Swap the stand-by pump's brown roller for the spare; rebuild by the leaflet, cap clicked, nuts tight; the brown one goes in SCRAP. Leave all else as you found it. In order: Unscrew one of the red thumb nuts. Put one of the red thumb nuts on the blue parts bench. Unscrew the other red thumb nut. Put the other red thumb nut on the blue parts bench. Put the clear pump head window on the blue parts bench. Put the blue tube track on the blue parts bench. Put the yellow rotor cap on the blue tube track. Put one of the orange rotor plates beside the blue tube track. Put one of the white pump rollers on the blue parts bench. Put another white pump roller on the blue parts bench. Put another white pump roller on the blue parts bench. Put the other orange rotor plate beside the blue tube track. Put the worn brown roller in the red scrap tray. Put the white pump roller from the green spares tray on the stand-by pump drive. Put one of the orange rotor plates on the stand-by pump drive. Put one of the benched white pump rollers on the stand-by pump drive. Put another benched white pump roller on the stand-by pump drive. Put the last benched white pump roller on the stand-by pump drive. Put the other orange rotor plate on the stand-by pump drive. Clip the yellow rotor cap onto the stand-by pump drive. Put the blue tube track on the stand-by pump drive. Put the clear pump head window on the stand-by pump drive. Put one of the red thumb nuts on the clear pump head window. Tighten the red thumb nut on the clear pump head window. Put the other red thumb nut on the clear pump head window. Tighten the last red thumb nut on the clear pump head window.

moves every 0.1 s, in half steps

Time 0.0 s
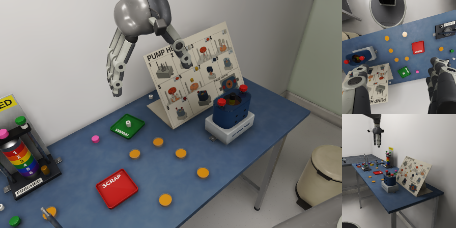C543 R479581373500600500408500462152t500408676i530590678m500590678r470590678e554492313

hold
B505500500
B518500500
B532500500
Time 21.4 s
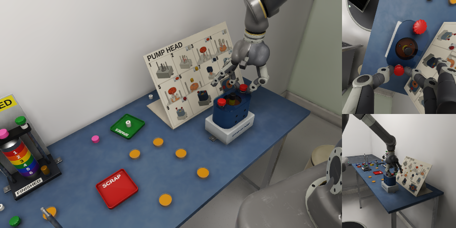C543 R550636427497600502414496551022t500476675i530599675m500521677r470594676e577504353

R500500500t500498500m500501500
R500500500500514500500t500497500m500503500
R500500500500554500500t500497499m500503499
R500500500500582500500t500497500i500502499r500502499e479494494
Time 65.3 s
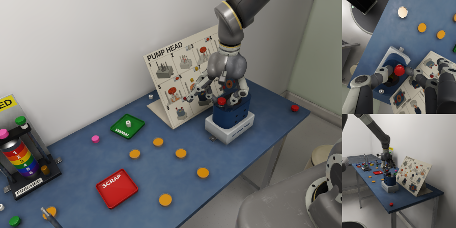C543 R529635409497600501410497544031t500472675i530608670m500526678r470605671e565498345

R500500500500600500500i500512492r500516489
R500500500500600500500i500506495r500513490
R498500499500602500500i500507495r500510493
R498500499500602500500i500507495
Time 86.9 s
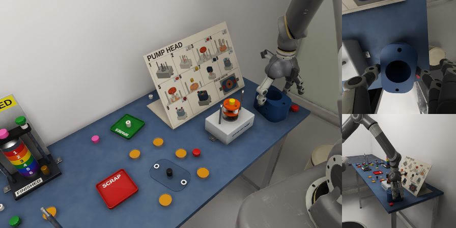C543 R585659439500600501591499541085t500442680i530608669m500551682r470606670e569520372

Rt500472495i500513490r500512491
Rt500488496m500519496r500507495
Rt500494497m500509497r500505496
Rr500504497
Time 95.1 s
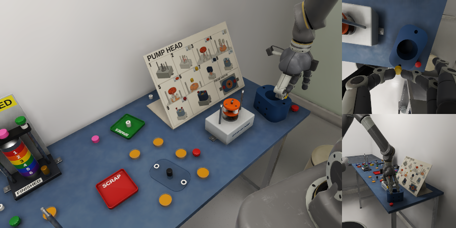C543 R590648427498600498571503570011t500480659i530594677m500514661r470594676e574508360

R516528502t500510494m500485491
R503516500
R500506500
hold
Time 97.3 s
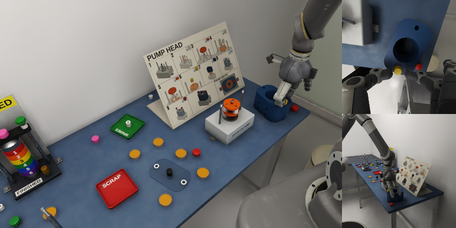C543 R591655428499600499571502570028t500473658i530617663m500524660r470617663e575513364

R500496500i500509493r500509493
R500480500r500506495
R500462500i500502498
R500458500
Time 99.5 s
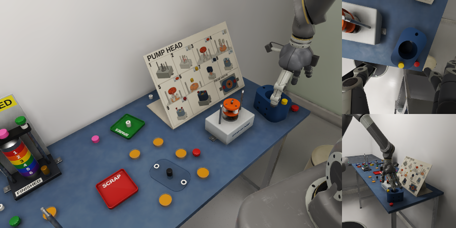C543 R587642427499600499566501575134t500419676i530621660m500577678r470624657e574506357

R460474493500472500500t500508500m500489500
R455474494500466500500t500507500m500488500
R453474493501464498500t500507500m500488500
R453476490501464498500t500507500m500488500
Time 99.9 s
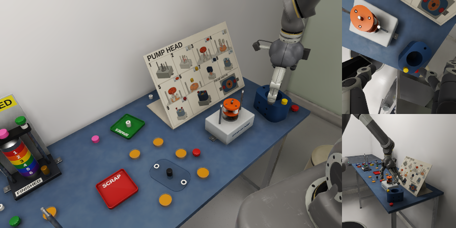C543 R577637425500600500545500589110t500428676i530621661m500562678r470624657e571502352

R454476491503466500500t500508500m500488500
R456478492502466501500t500508499m500488500
R456478492500468500500t500509499m500489500
R458480493500468500500t500509500m500495500
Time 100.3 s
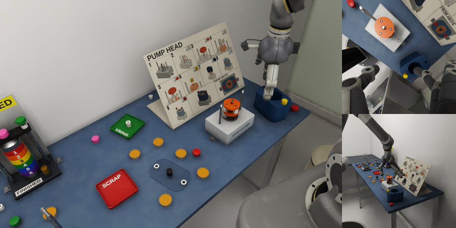C543 R569632423500600502523498597090t500436676i530621661m500549678r470624657e569499347

R458480493500468500500t500510500m500496500
R457480491502468501500t500510500
R456482492503470500500t500510500
R454484491503472500500t500504500
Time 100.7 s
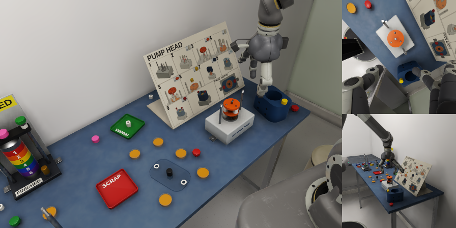C543 R559628421500600503499497600076t500447676i530621661m500546678r470624657e567497343

R453488493500478500500t500508500i500503498m500484498r500498502
R452494491500486500500t500503500i500504496m500499500r500501499
R452504491500492500500t500510499i500502498m500489498r500499501
R452514491499494502500t500502500i500503498m500507501r500501499
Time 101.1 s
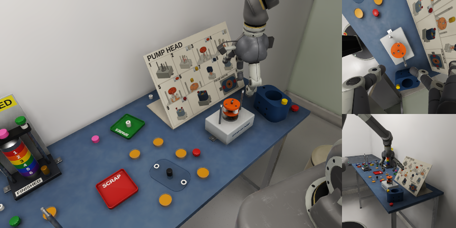C543 R547627419500600503486497599059t500454676i530623658m500537677r470624658e564496341

R458528493499496502500
R462542494500498500500m500508501
R474556495
R485566496t500499500
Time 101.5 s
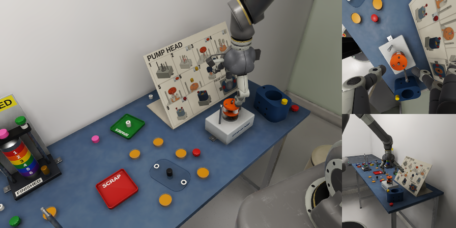C543 R540637418500600503484497599067t500454676i530624658m500545678r470624657e561499346

R496562499
R500548500
R501528498t500505500m500495500
R501512498
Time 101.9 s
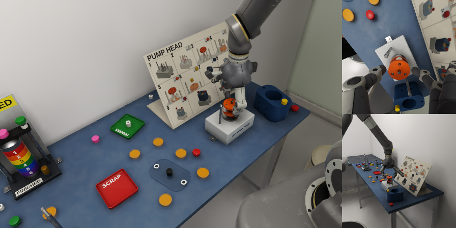C543 R539646418500600503484497599067t500454676i530624658m500544678r470624657e559503353

R502504501t500505500m500495500
Rt500505500m500495500
Rt500509498i500499500m500486497r500498502
Rt500503500i500501499m500497500r500500499
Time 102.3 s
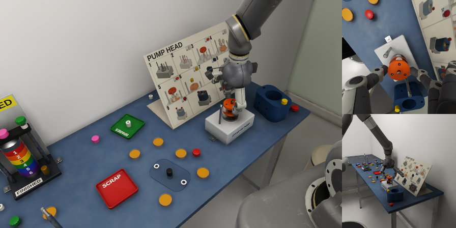C543 R540647418500600503484497599054t500460676i530621660m500537678r470624658e559503353

Rt500508499i500500499m500489498r500498502
Rt500516496i500499501m500476493r500494505
Rt500519495i500494505m500471491r500492506
R500490500t500514496i500493506m500478494r500492506
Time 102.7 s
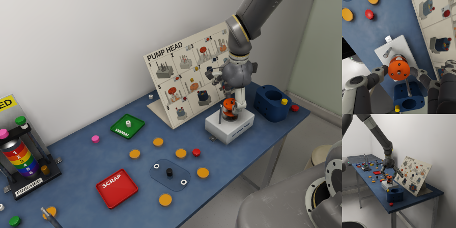C543 R540647418500600503484497599052t500461675i530617664m500536677r470617663e559503353

R500472500t500511498i500492506m500483496r500492506
R502454501t500509498i500494505m500486497r500492505
R506444505t500508499i500495503m500488498r500492505
R524450518t500507499r500492505
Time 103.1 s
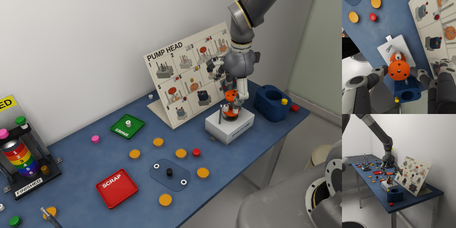C543 R540638418500600504484496599052t500461675i530609669m500537678r470608669e560500348

R547466537m500489498r500492505
R567486555500498500500t500507499r500492505
R576502559500496500500t500506499i500505497m500490498r500492504
R577514560500492500500
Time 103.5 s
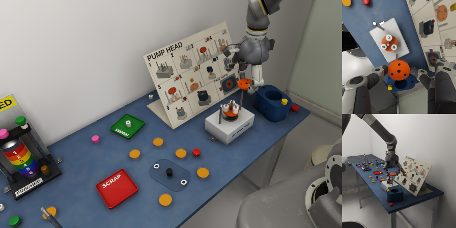C543 R555634430499600503482497598053t500460676i530604673m500537678r470598675e566502351

R577520560500484500500e545534546
R576526559500480500500r500497501
R574532558502480501500
R568540553503480500500
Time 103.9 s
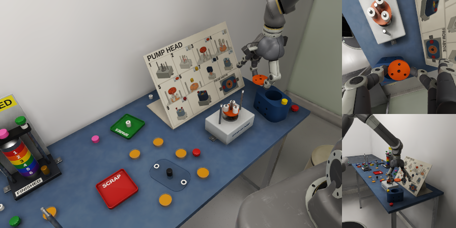C543 R572641444498600503467497594053t500460676i530608671m500537678r470595676e575510362

R560550547501482498500
R544552535501486498500
R523548520503492500500
R508534506
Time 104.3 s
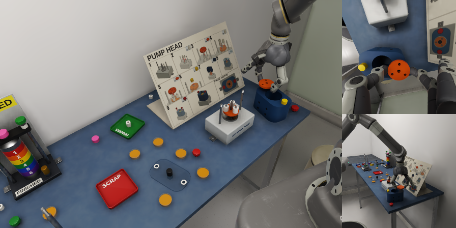C543 R580652450498600503459497591053t500460676i530608670m500537678r470594676e581520371

R502518501
R500508500
hold
R498500499
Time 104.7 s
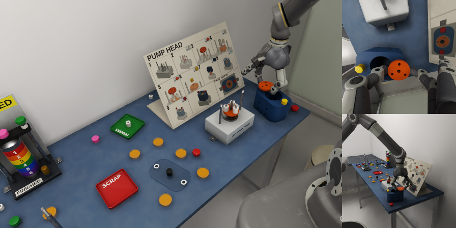C543 R580654450499600503459496591053t500460676i530608670m500537678r470594676e582522372

hold
hold
hold
R502504501
R502508501
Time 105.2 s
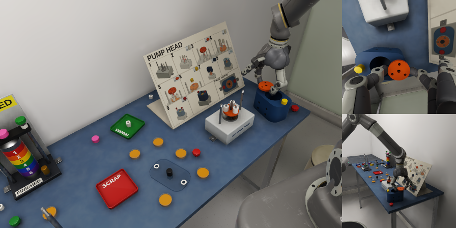C543 R580654451499600504459496591053t500460676i530608670m500537678r470594676e581522372

R500510500
R500508500t500505499m500492498
R500506500t500502500m500497500
R500504500t500499500m500501500
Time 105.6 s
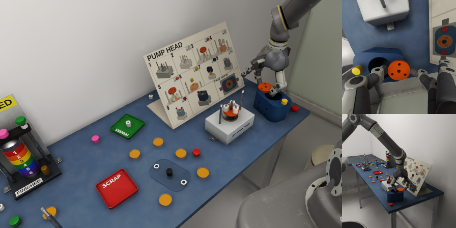C543 R580656451499600504459496591054t500460676i530608670m500538678r470594676e582523373

Rt500498500m500502500
Rt500496500m500503500
Rt500495500m500504500
R500498500t500494500i500508494m500506500r500514493
R500480500i500507495r500517491
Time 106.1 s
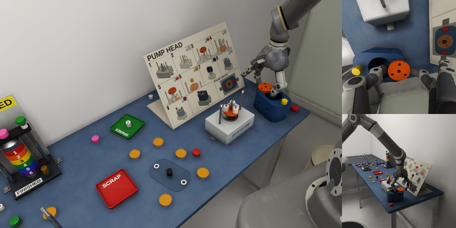C543 R580656451499600504459496591062t500456676i530608670m500541678r470595676e582523373

R498456499t500505500i500516487m500495500r500527482
R493428490t500512500m500488500
R484410478t500512500m500488500
R468414456497502500500t500512500m500488500
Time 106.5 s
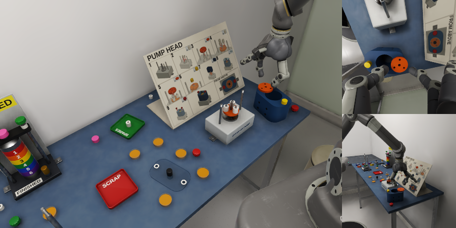C543 R579644449499600504459496591052t500461676i530621661m500536678r470622659e580514365

R451430439497504500500t500501500m500498500
R441450429498504499500t500510498i500501499m500484496r500498502
R433462425498504499500t500503500i500503497m500496500r500501499
R424466431499504502500t500505500m500497500r500501499
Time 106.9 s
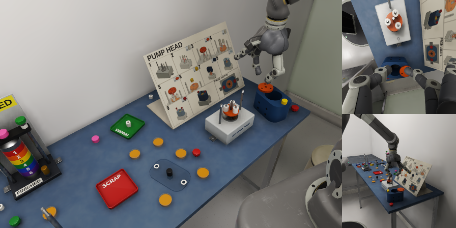C543 R566629433499600504462496592029t500470675i530621660m500523676r470623658e573502351

R415466439499504502500t500503500i500503497m500497500r500501499
R410468450497504500500t500517494i500500499m500475490r500495504
R405474459497504500500t500502501i500503497m500501501r500501500
R412502467t500498501i500503497
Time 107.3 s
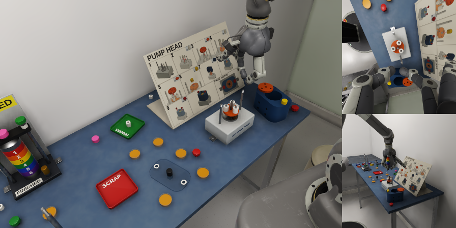C543 R547622421499600504465496594008t500480673i530619662m500511673r470622659e566496340

R425536474500504500500i500503497
R449568485i500503497
R473588492499502502500i500503497
R491586496i500504497e499532554
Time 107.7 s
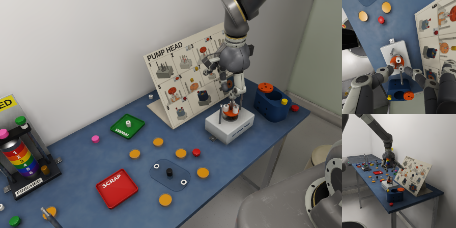C543 R535635417499600503467497594027t500474675i530617664m500524678r470625657e561499347

R500572500
R503552500
R500538500t500503501i500506494m500495500
R500520500t500504501
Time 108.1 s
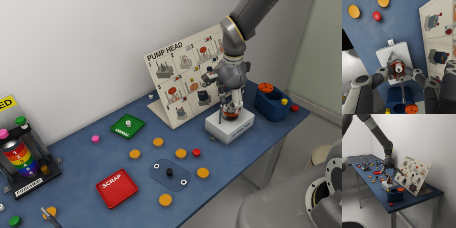C543 R535648417499600503467497594026t500474676i530620661m500523678r470625657e560504355

R500508500t500504500m500495500
Rt500506500m500496500
Rt500509497i500504497m500487495r500497503
R500500500t500519492i500501500m500472487r500493506
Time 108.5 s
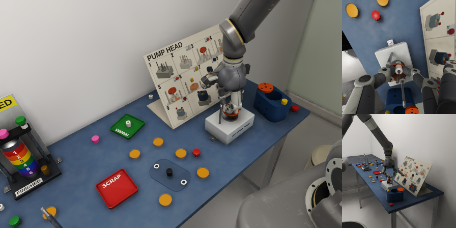C543 R535649417499600503467496594017t500479676i530619662m500519678r470625657e560505355

Rt500516493i500495504m500474488r500493506
Ri500491507m500476490r500492506
Rt500515494i500491506m500476489r500492506
R500496500i500495504m500475489r500492506
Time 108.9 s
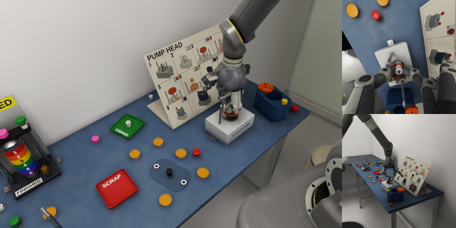C543 R535649417499600503467496594013t500480675i530610669m500516677r470615665e560505355

R500478500i500498501r500492505
R500456500m500476489r500492505
R500436497r500492505
R498426493500496500500i500496502m500477490r500492505
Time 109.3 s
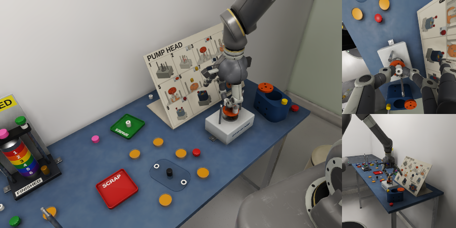C543 R535640417498600504467496594013t500480675i530608670m500516677r470605671e561501350

R491432476500488500500i500494503r500493504
R482452454498482499500i500494503r500496502
R473492432500474500500i500494503
R465530419500468500500t500514494i500494503r500498500
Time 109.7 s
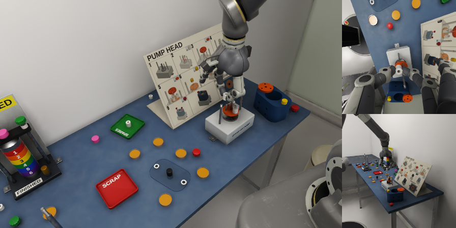C543 R531631407498600504454496589013t500480675i530601673m500516677r470599675e562494338

R467560423500468500500
R473580435500466500500i500496502r500497501
R481596451500466500500
R487602468499468502500
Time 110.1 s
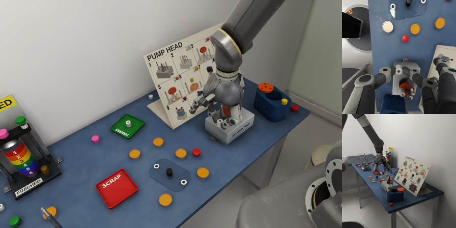C543 R526645394498600504435496576013t500480675i530597676m500516677r470596675e558497343

R492602481500470503500
R496594489502476501500
R499576494502486501500
R501554498
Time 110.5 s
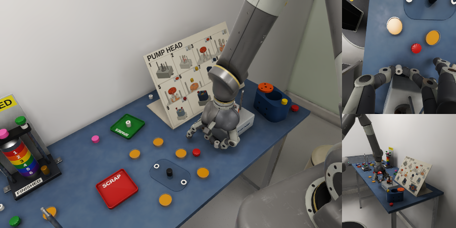C543 R524668390496600503421495561013t500480675i530596676m500516677r470595676e552508358

R503532500
R500516500
hold
hold
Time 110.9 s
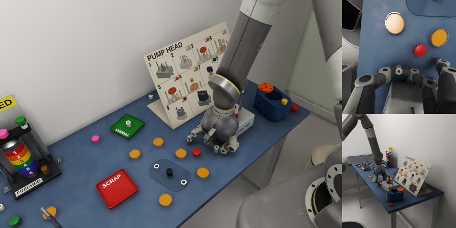C543 R524673390496600503421494561013t500480675i530596676m500516677r470595676e549511361

hold
R500500500
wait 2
Rt500511496i500499500m500482493r500499500
R500502500t500504499m500494498r500499500
Rt500499500i500501500m500501500r500501500
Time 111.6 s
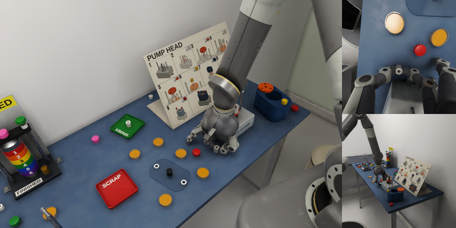C543 R524673390496600503421494561013t500480675i530595676m500517678r470594676e549511361

Rt500498500i500501500m500502500r500501500
Rt500496500m500502500
R501498498t500495500m500503499
R501480498t500495500
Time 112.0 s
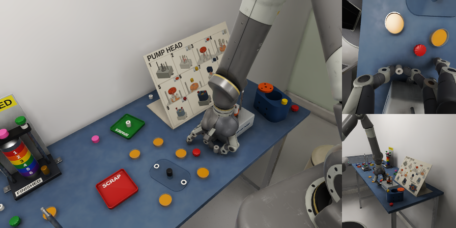C543 R524673390496600503421495561020t500477675i530596676m500520678r470596676e549511361

R500456503i500508496m500503500r500508496
R501428508t500498501i500516491r500517491
R502408517i500521487m500502501r500519488
R503406537i500518487r500516489
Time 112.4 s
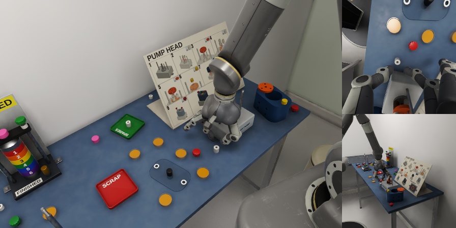C543 R524658392496600504421494561026t500474676i530611668m500523678r470610668e557502352

R503412557498496499500i500511491r500513490
R509422574498486499500i500508493m500501500r500509493
R519430582498478499500r500506495
R534432578498474499500
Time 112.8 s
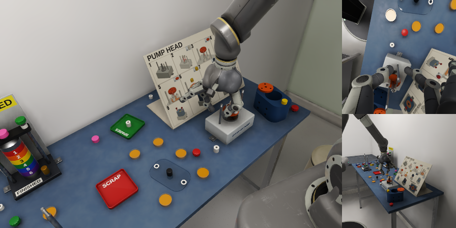C543 R526640406496600503415495553027t500474676i530623658m500524678r470623658e564499347

R549436569498472499500
R557450557498474499500
R557474547498478499500
R544520535498480499500
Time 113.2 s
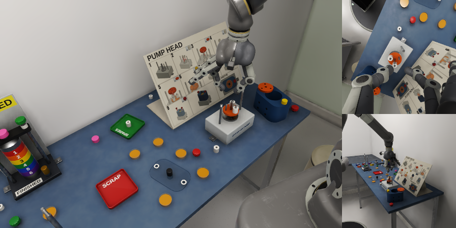C543 R538630419496600501407496535027t500474676i530624657m500524678r470624657e571499347

R529558522500482500500
R513572510e515532546
R503568502501498498500e507530540
R501554498
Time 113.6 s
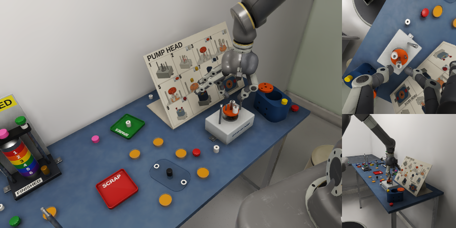C543 R541643422496600500404497527027t500474676i530624657m500524678r470624657e574506357

R498538499t500504500m500496500
R498520499t500505500m500495500
R501508498t500505500m500495500
Rt500501500m500499500
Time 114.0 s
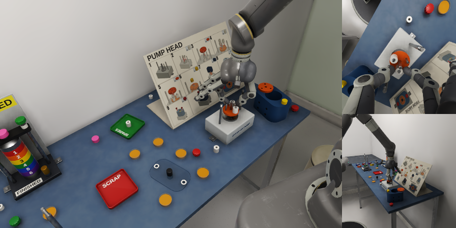C543 R541649422497600501404497527019t500478676i530624657m500520678r470624657e574509360

R500500500t500509497i500498502m500486495r500497502
Rt500503500i500501499m500497500r500501500
Rt500509497i500498502m500487495r500498502
Rt500517493i500492506m500474488r500494505
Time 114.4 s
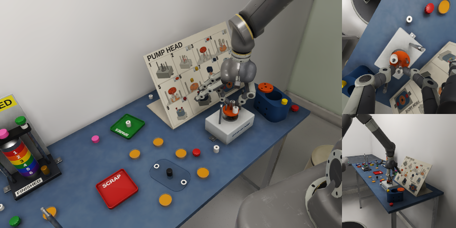C543 R541649422497600501404497528014t500480676i530624658m500518678r470624658e574509360

Rt500520491i500493506m500469484
R500496500t500516493i500492506m500475488r500492506
R500480500t500515494i500492506m500477490r500492506
R500460500t500514494i500492505r500492505
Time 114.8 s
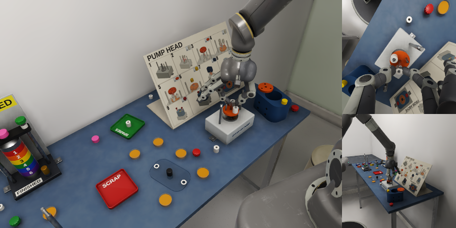C543 R541647422497600501404497527012t500481675i530614666m500517677r470614665e574508359

R500444497500498500500i500492505m500478490r500492505
R503442492500494500500i500492505r500492505
R512466477500478500500i500492505r500492505
R522498457499458502500i500492505r500492505
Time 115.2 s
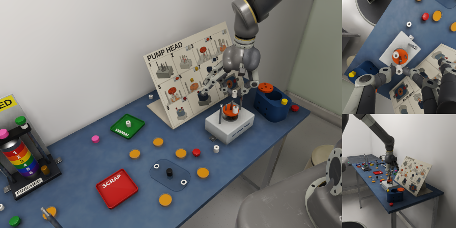C543 R543637420497600501402497520012t500481675i530604672m500517677r470604672e575502351

R527530438499434502500i500493504r500492504
R525552424499414502500
R509560417499408502500
R491558421499412502500r500497501
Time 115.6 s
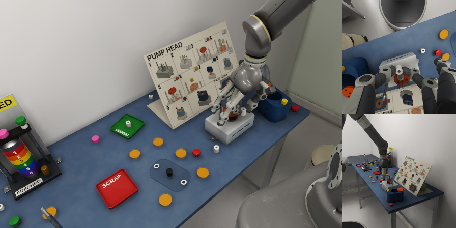C543 R547646404496600498408495461012t500481675i530598676m500517677r470597675e582502350

R477556430500436500500
R471558441500464500500
R475570454500484500500
R484578468
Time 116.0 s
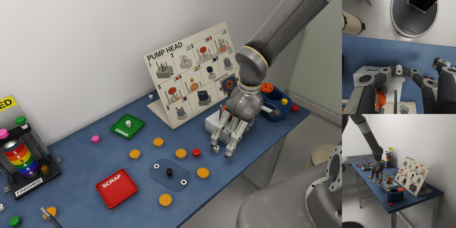C543 R543658392496600497426495433012t500481675i530597676m500517677r470595676e579506356

R490568483
R496548495
R500528500
R502516501
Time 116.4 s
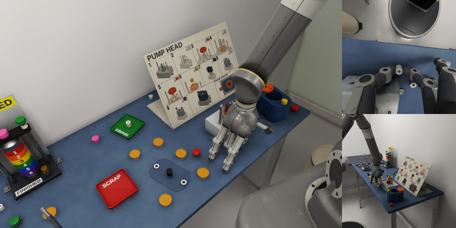C543 R541672388496600497426495432012t500481675i530597676m500517677r470595676e573512365

R500506500
hold
hold
hold
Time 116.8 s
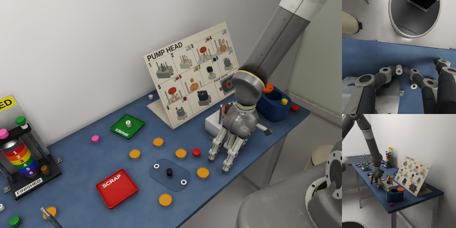C543 R541673388496600497426495432012t500481675i530597676m500517677r470595676e573513365

hold
Rt500507498m500489496
R500502500t500501500m500499500
Rt500498500m500501500
Rt500497500m500502500
